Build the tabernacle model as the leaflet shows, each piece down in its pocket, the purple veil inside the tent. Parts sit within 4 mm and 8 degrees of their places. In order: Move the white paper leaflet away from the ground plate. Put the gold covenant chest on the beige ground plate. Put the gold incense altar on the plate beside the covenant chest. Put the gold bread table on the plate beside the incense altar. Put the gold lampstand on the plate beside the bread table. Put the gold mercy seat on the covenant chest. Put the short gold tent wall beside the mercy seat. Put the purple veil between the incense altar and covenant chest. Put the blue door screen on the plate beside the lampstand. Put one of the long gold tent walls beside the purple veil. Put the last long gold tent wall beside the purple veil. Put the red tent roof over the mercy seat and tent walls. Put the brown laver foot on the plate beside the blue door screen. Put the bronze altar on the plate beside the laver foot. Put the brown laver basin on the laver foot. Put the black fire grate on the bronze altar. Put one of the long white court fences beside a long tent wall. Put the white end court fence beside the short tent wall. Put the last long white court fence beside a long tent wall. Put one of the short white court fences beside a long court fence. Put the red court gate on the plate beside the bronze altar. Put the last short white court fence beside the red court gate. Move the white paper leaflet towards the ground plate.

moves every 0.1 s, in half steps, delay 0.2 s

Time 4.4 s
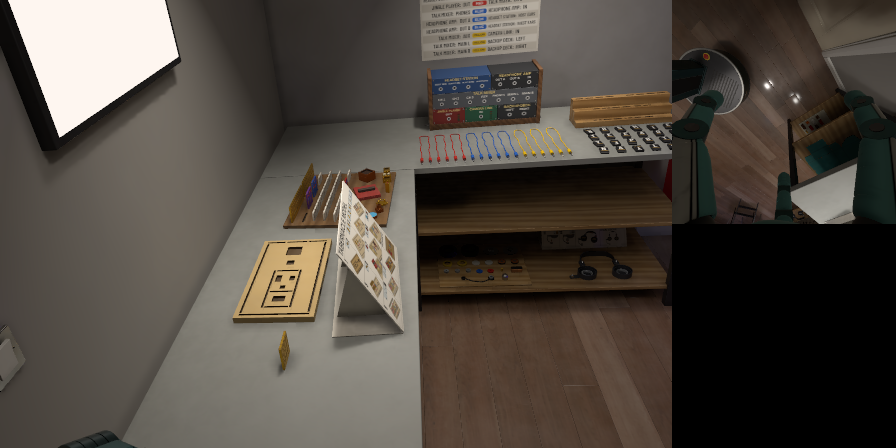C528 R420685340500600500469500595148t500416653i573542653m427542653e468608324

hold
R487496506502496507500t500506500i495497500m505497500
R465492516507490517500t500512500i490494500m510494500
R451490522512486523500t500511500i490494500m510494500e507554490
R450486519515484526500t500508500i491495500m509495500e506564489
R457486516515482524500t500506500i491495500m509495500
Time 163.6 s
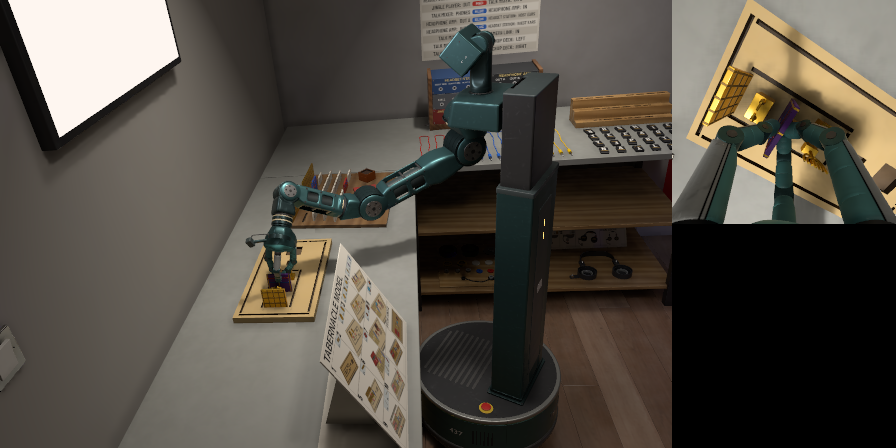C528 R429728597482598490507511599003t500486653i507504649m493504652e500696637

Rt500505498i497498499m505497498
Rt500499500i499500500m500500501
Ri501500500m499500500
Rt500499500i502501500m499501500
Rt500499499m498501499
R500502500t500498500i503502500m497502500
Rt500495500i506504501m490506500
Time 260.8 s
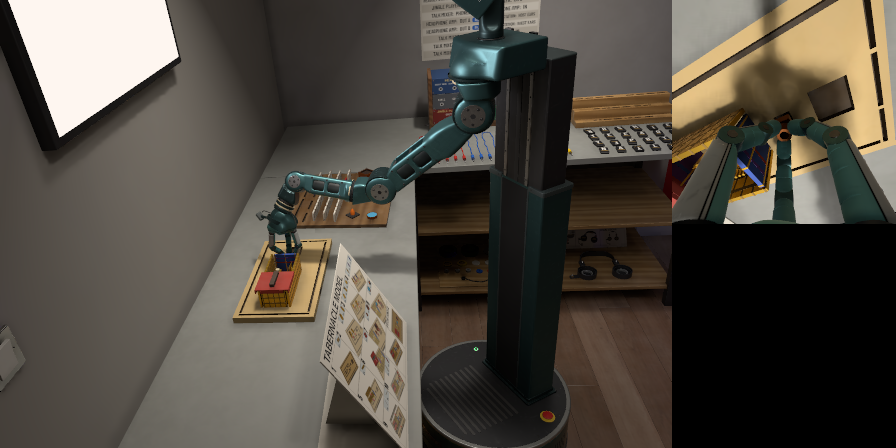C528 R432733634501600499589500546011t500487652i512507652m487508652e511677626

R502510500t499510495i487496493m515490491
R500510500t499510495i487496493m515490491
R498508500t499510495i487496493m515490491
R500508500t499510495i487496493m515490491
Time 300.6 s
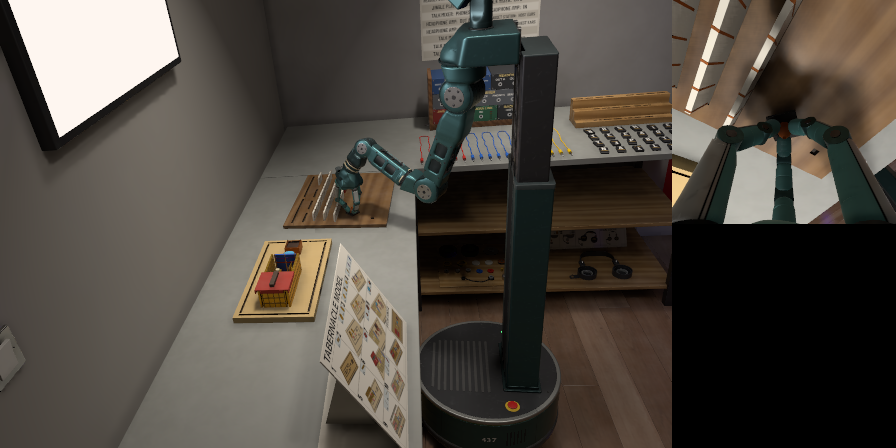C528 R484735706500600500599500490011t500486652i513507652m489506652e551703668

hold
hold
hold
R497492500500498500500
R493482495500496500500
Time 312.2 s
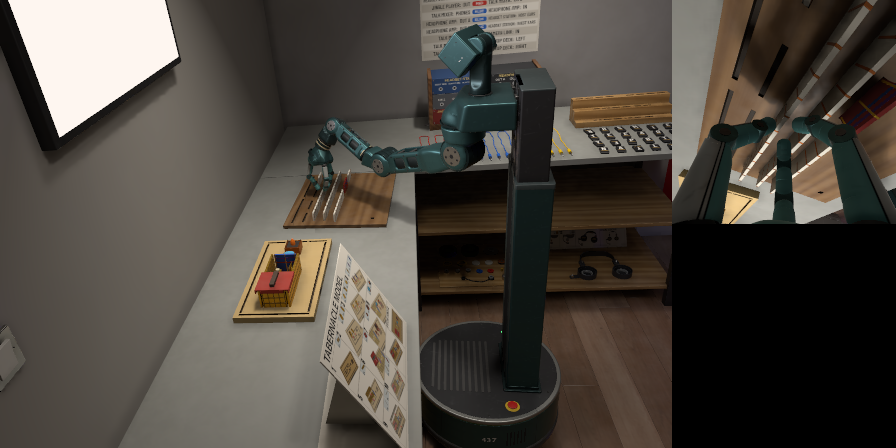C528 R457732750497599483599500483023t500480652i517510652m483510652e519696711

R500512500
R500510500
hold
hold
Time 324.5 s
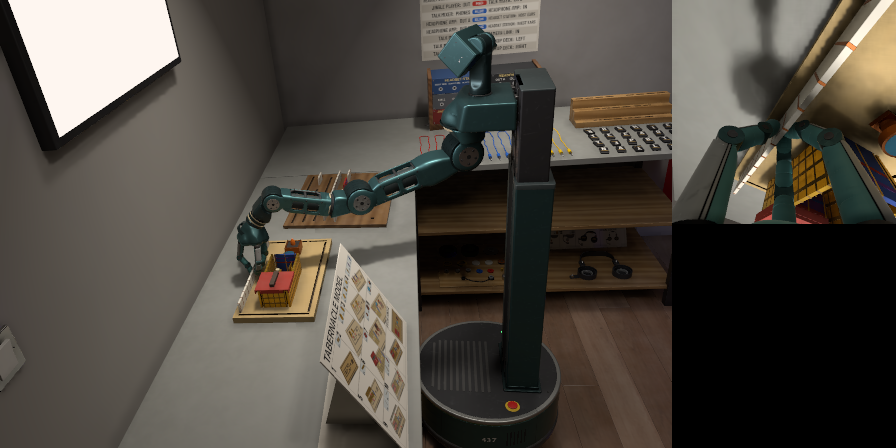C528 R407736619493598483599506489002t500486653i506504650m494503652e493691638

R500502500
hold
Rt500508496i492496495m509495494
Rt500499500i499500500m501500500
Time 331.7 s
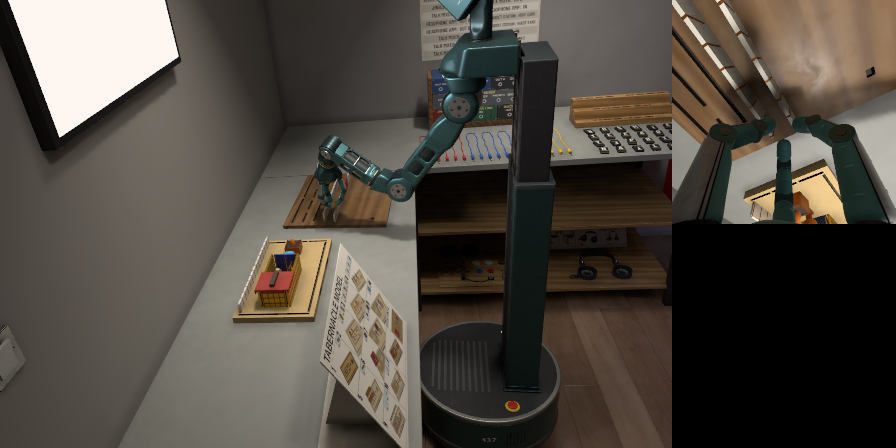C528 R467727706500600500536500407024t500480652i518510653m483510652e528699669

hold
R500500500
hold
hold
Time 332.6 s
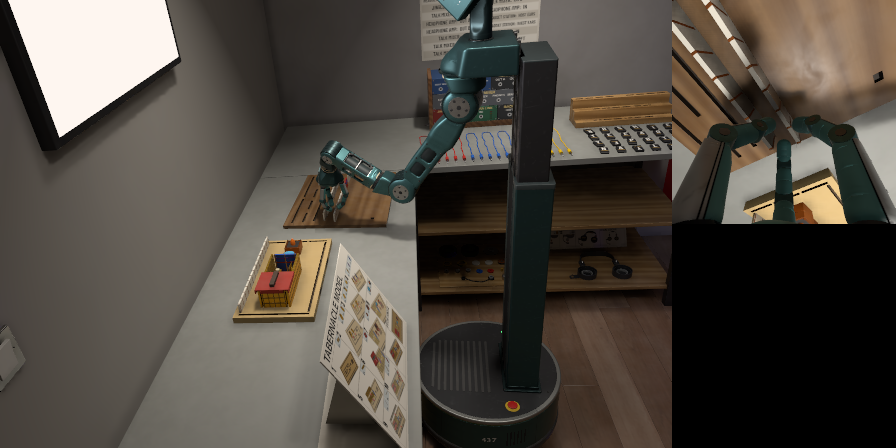C528 R467731707500600500535500406024t500480652i518510653m483510652e530700668

R500520500
R499514499
R500508500
R500504500
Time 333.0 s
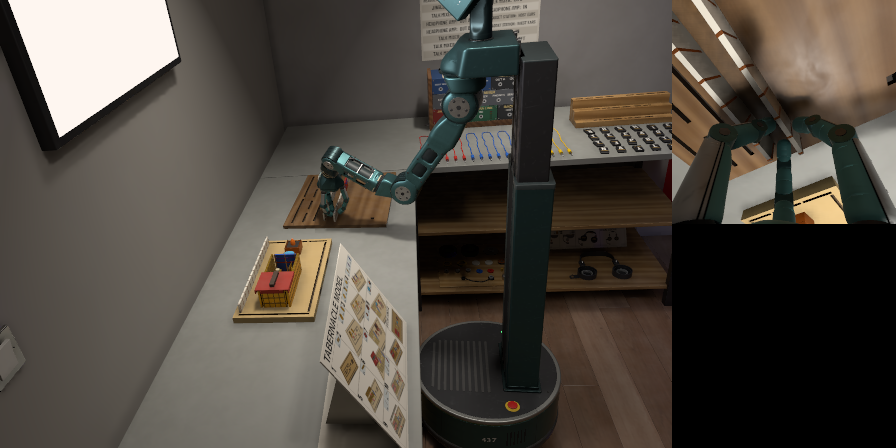C528 R467736707500600500535500406024t500480652i518510653m483510652e531701668

hold
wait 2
Rt500505500i496497500m504498500
hold
Rt500505500i495497500
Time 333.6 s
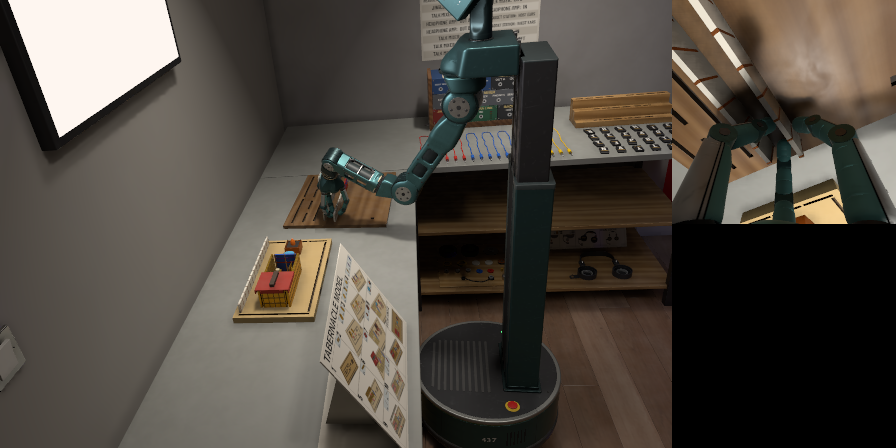C528 R467737707500600500535500406024t500480652i518510653m483510652e532702668

Rt500505500i495497500m504498500
Rt500505500i495497500m504498500
Rt500505500i497498500m504498500
Rt500505500i500500499m504498500
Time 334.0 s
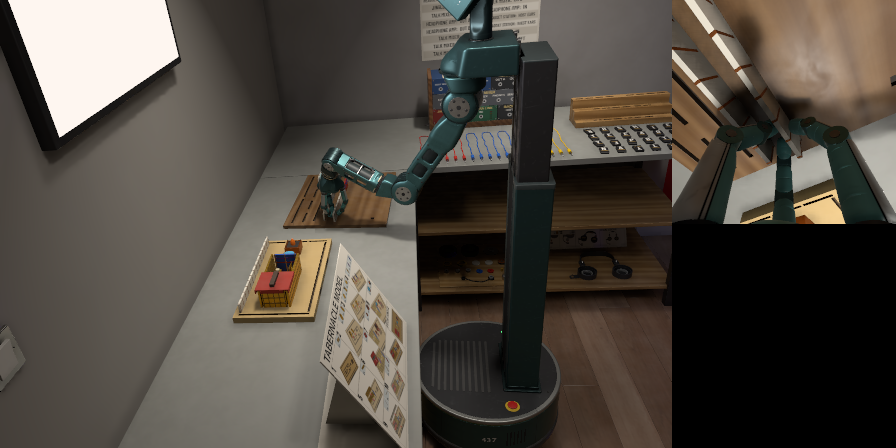C528 R467737707500600500535500406013t500486652i513507653m487508652e532702668

Rt500506500m504497500
Rt500506499m505497500
Rt500505499m505497500
Rt500505498i495497498m504498498
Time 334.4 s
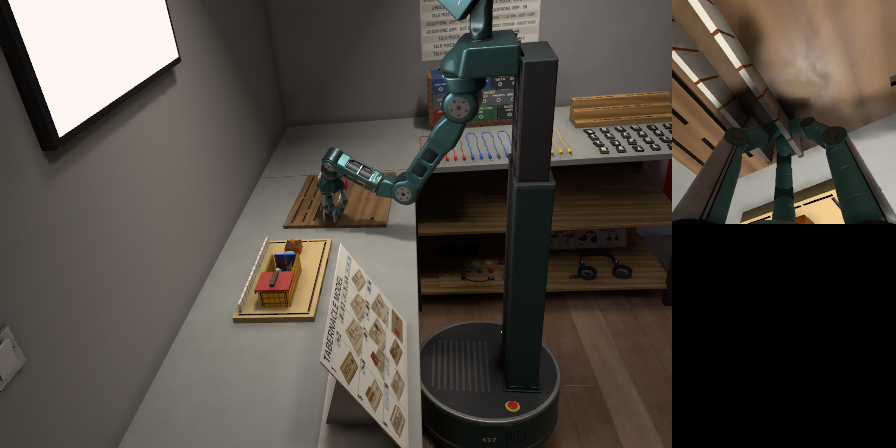C528 R467737707500600500535500406007t500491653i513508653m491505653e532702668

Rt500511494i486492493m511493492
Rt500517490i479488487m519489486
Rt500518488i477487484m521488484
Rt500518489i477487485
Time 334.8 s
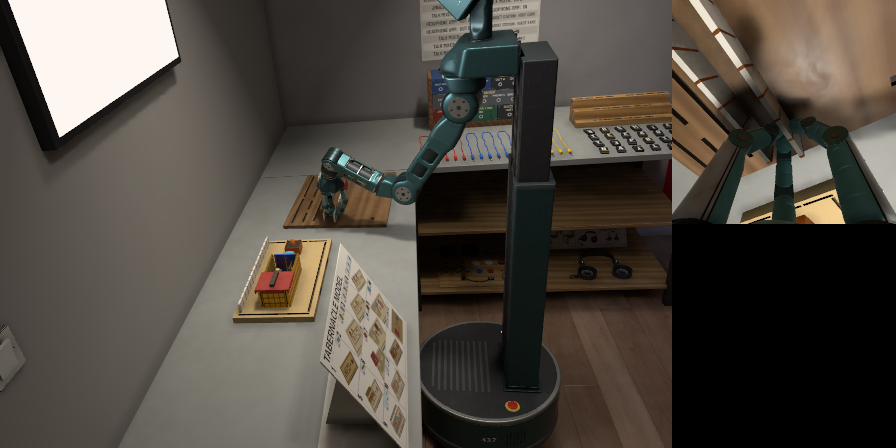C528 R467737707500600500535500406003t500493653i513508653m493504653e532702668

hold
hold
R500494500
R500486500
R500478500
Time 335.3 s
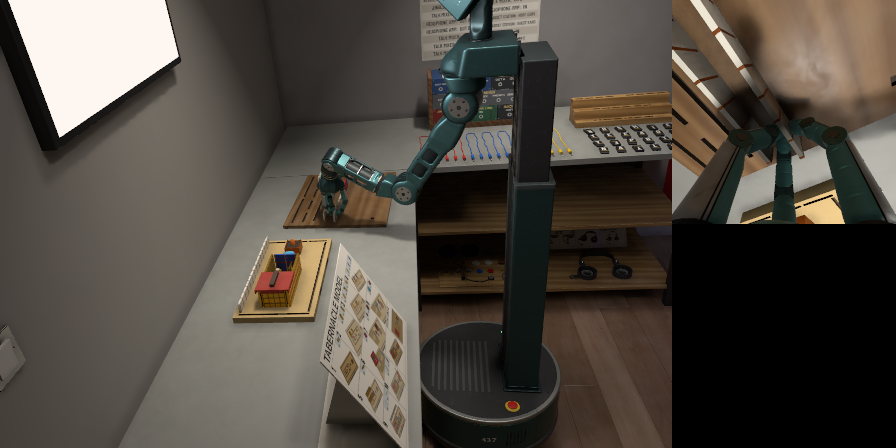C528 R467737707500600500535500406001t500494652i512507652m494503652e532702668

R500476500
R500478500
R500482500
R500486500
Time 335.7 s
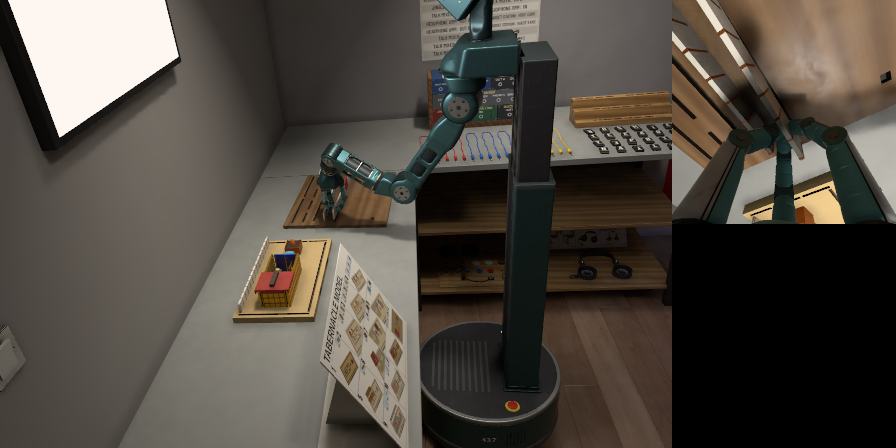C528 R467733707500600500535500406001t500494652i512507652m494503652e531701668

R500490500
hold
hold
hold
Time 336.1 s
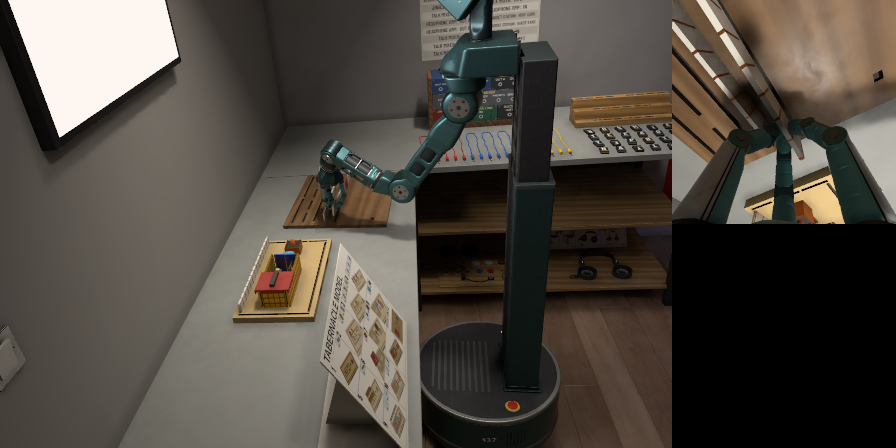C528 R467730707500600500535500406001t500494652i512507652m494503652e530700669

hold
E501500
E516500
E540500
E560500
E561500
E542500
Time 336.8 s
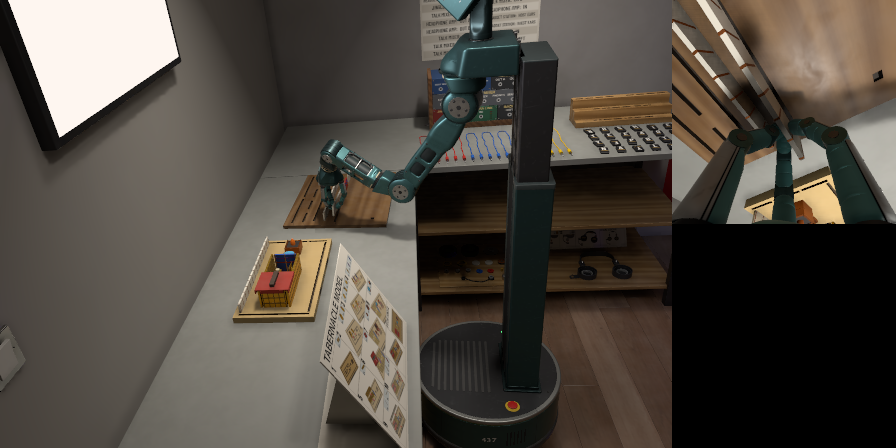C528 R467730707500600500535500406001t500494652i512507652m494503652e529700669

hold
Rt500517489m519489485
hold
Rt500516489
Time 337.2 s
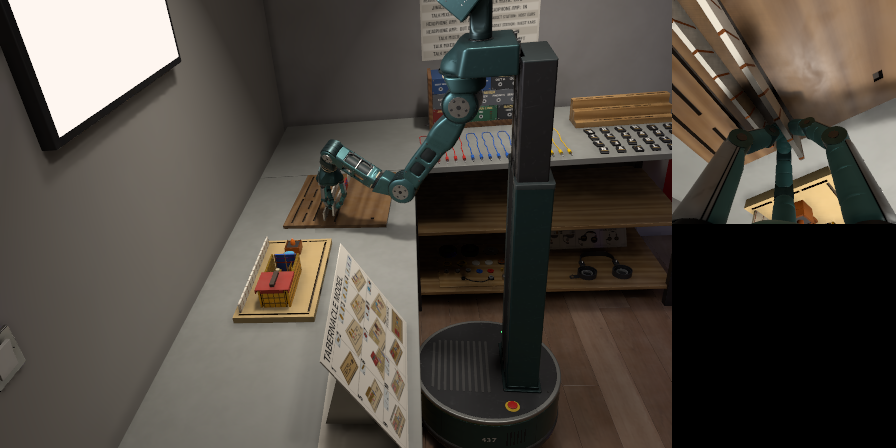C528 R467730707500600500535500406001t500494652i512507652m494503652e529700669

Rm518490485
Rm517490486
R500496500m518490486
R501488497500498500500
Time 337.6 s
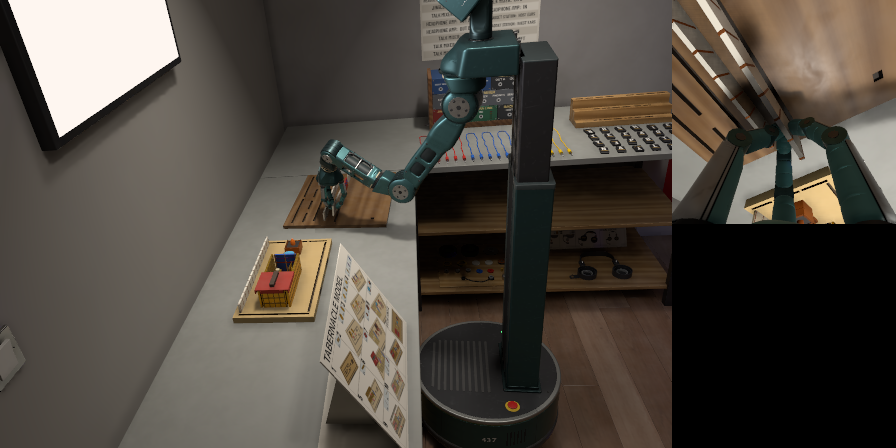C528 R467730707500600500535500406001t500494652i512507652m494503651e529700669

R498478492500496500500
R495464471500490500500t500517490m519489486
R491454449500482500500
R486454425501474502500t500516490m518489486
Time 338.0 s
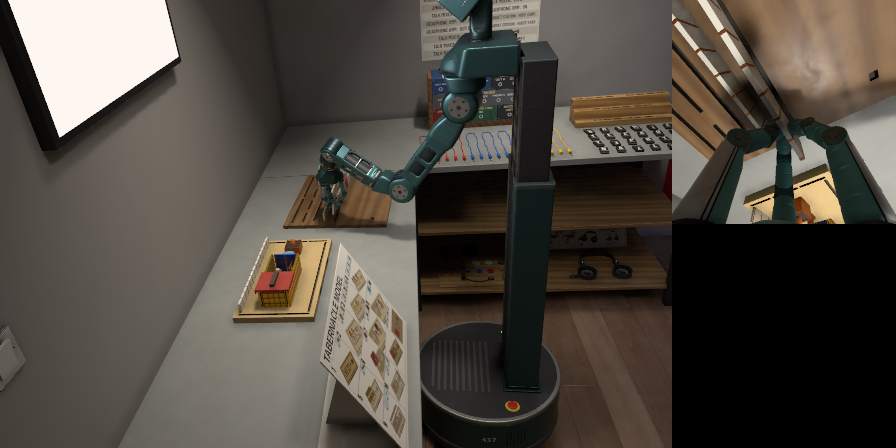C528 R467728706500600500536500407001t500494652i512507652m494504651e529700669

R482458407501468502500t500517490m519489487
R480464399501464502500t500518490m520489486
R479468397501462502500
R479474397501462502500
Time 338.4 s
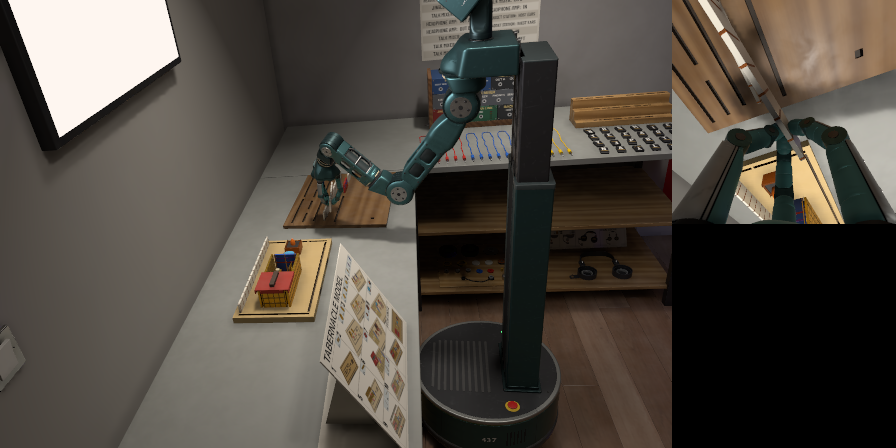C528 R464718691499600500553501415001t500494652i512507652m494503651e526699663

R478476395501464502500
R478478395502464504500
R478480393504462503500
R479482392504462503500
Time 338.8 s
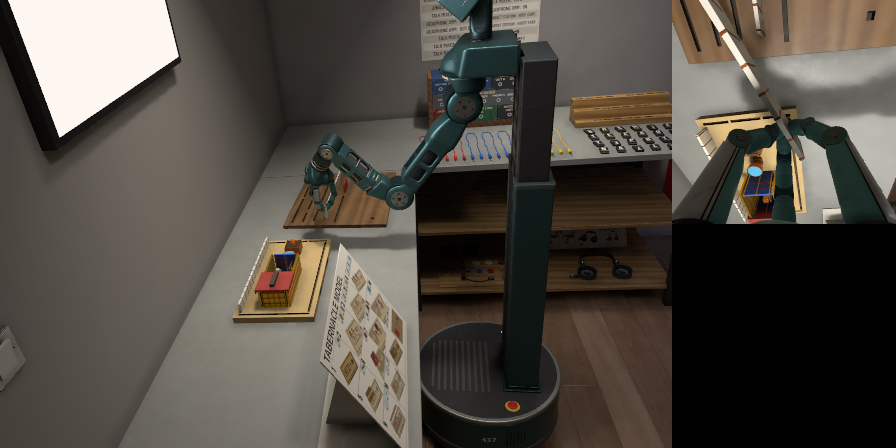C528 R460712668497600501574503433001t500494652i512507652m494504651e524699654

R479484392503464501500
R478486395503464501500
R478486395502464504500
R480486394502466504500
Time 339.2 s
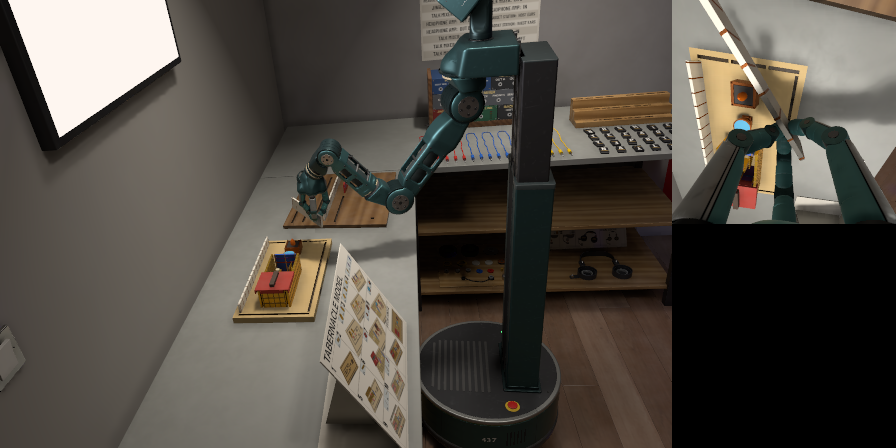C528 R455708645495600503590506456001t500494652i512507652m494504651e522696643

R480486394503466501500
R479488392503464501500
R481490391503466501500
R481492391503466501500
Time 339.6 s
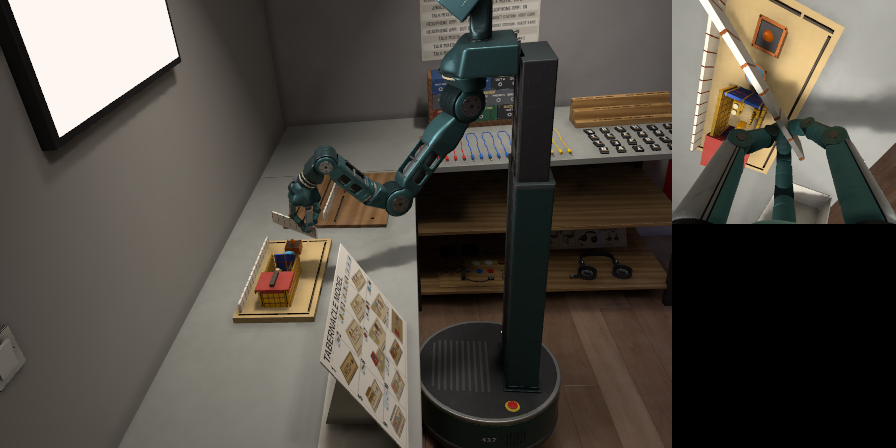C528 R450705622493600504598507482001t500494652i512507652m494504651e519692633

R483496391503466501500i478487486
R484502392502466499500
R484508392502466499500
R484520397502468499500
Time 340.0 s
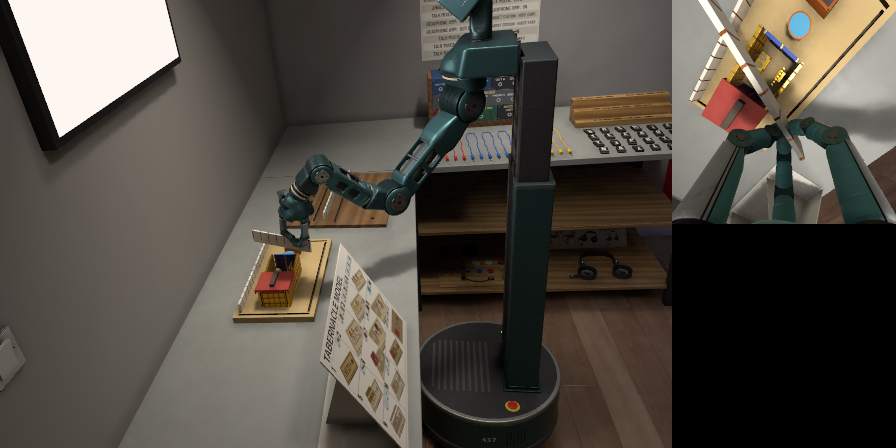C528 R446704598492600505599507508001t500494652i512507652m494504651e516685622

R486536402500470500500
R489558417499474498500
R493576435499480498500
R494582461498488501500
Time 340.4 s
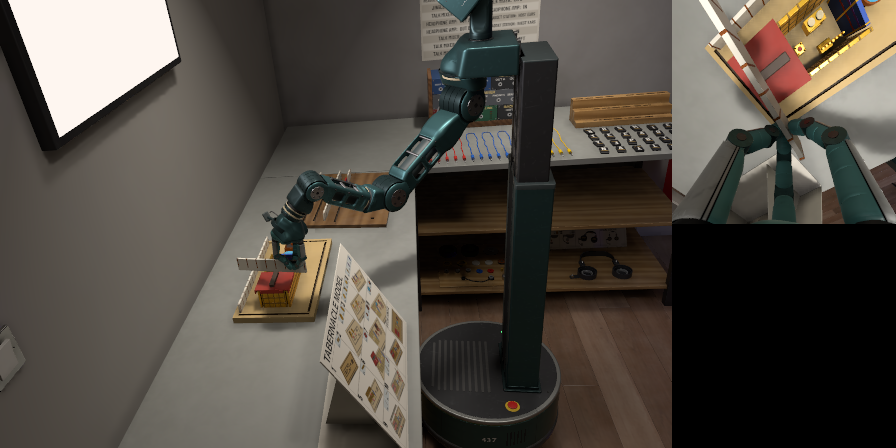C528 R443708575493600505595505532001t500494652i512507652m494503651e515677612

R498576481498494501500
R498560496
R499542503
R497524504499500503500
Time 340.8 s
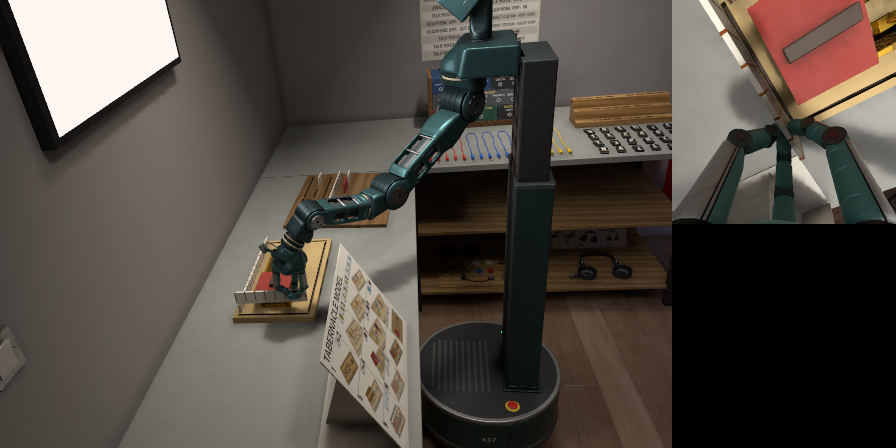C528 R442725565494600505591503542001t500494652i512507652m494503651e515673608

R499510503
hold
hold
hold
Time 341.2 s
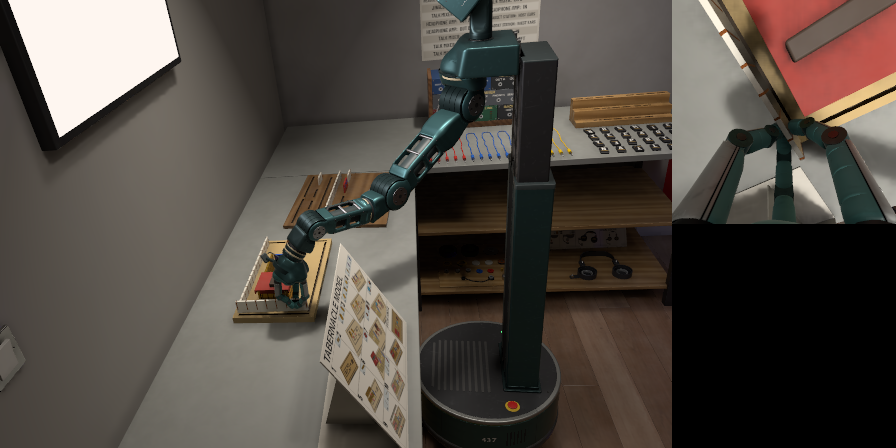C528 R442731565493600504591504542001t500494652i512507652m494503651e515674609

hold
R500500500
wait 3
R500502500501500502500
R500508500504500503500
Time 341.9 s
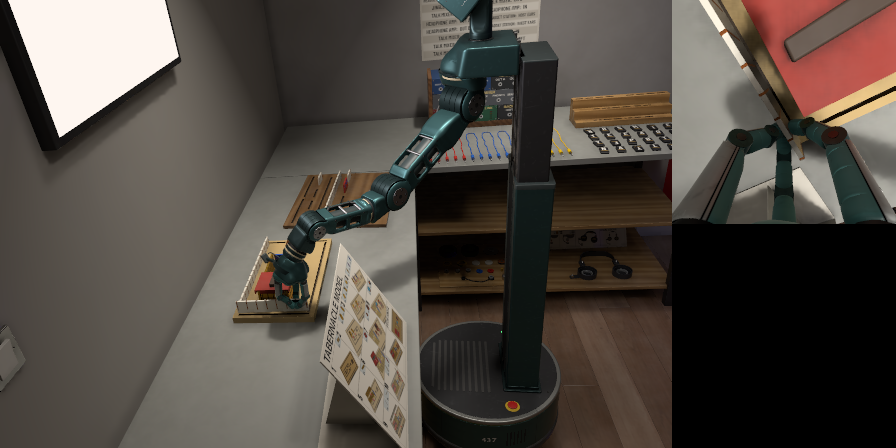C528 R442731565493600504591504542001t500494652i512507652m494503651e515675609

R500512500506500504500
R497508499
R500508500
R500508500
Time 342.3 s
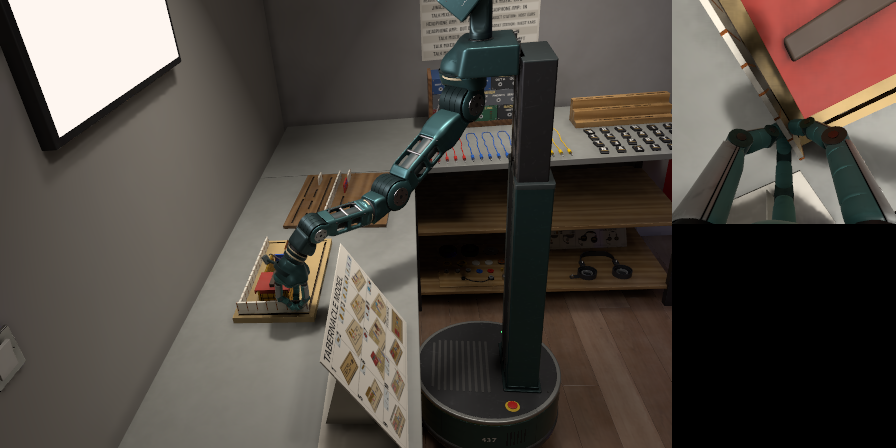C528 R442733565492599507591505542001t500494652i512507652m494503651e515674608

R500510500
R500510500
R500510500
R500510500
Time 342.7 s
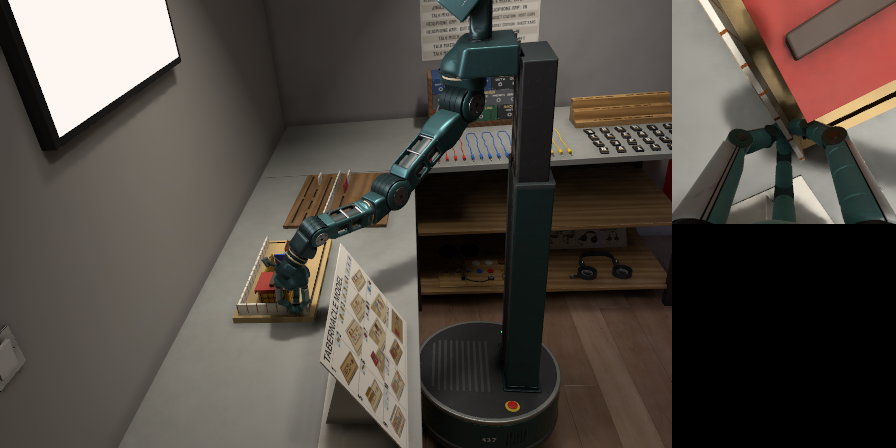C528 R442735565491599507591505542001t500494652i512507652m494503651e515674608

R500506500
hold
hold
R500504500t500511494i486492492m512493492
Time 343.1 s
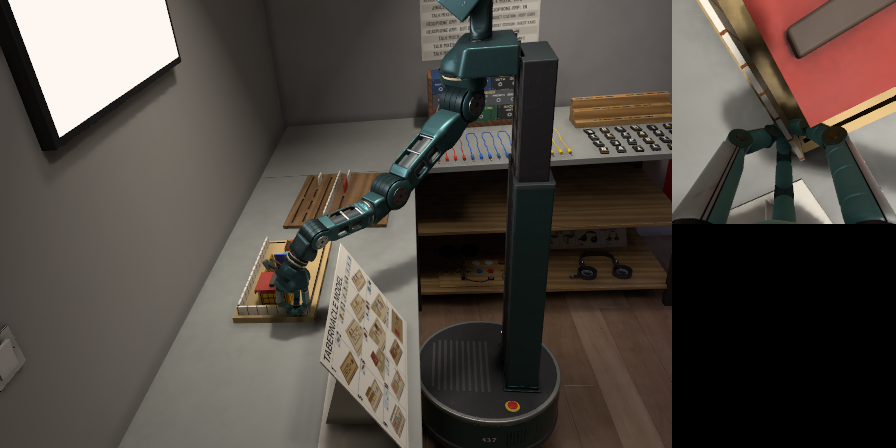C528 R442736565491599507591505542001t500494652i512507652m494503651e515674608

Rt500502499i497499499m502499499
Rt500499500i501500500m499500500
Rt500499500i501500500m499501500
Rt500498500i501501500m499501500
Rt500498499i501501499m498501499
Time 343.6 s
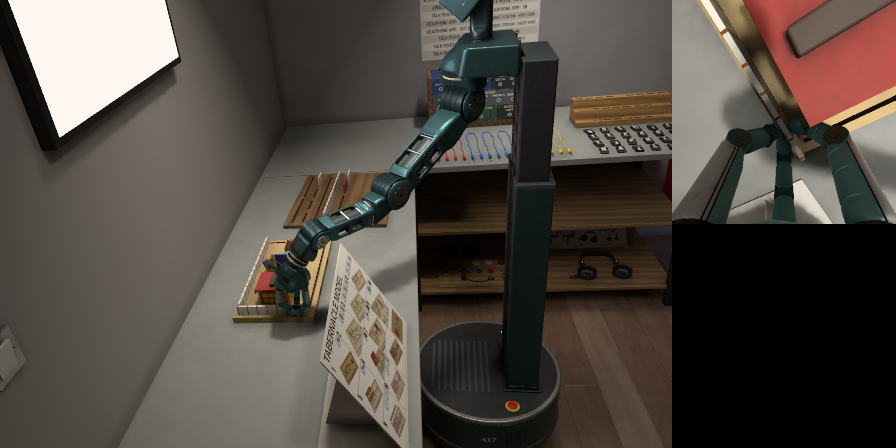C528 R442736565491599507591505542005t500493653i514508653m492504652e515673608

Rt500490499i506503499m494504500
Rt500487500i507504500m492504501
Rt500491500i505503500
Rt500497501i501500500m496502501
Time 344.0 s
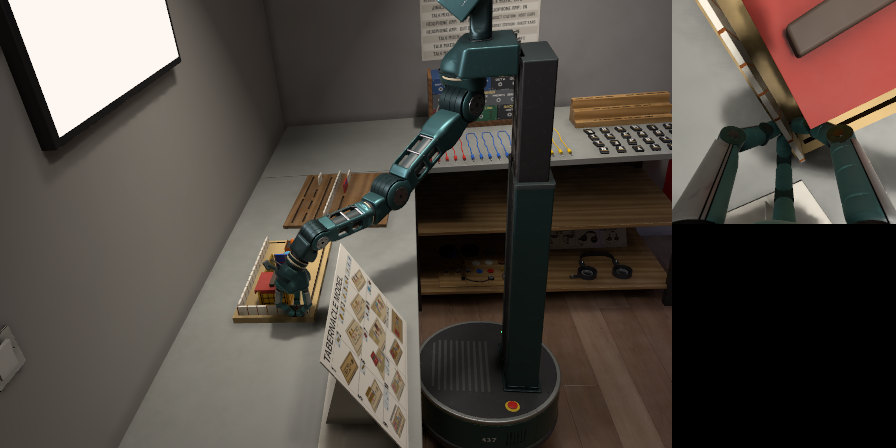C528 R442737565491599507591505542015t500486652i517510652m488507651e515674608

Ri497498500
hold
hold
hold
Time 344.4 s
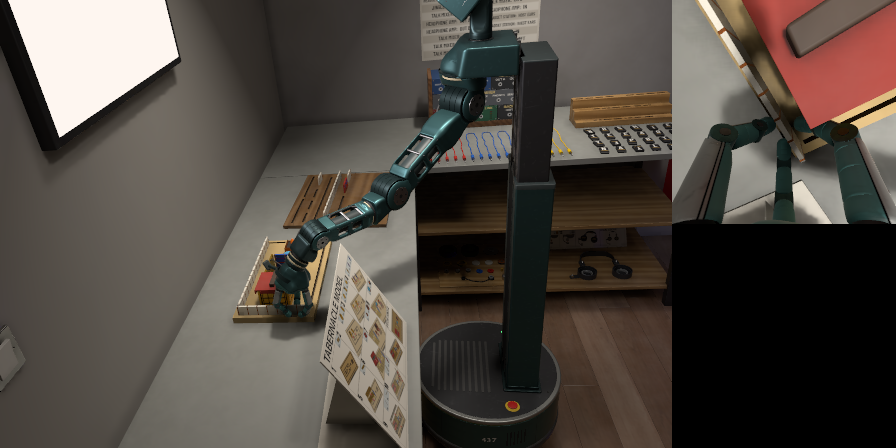C528 R442737565491599507591505542024t500480653i519511653m483510652e515674608

R500492500
R500486500
R500480500
R501476502
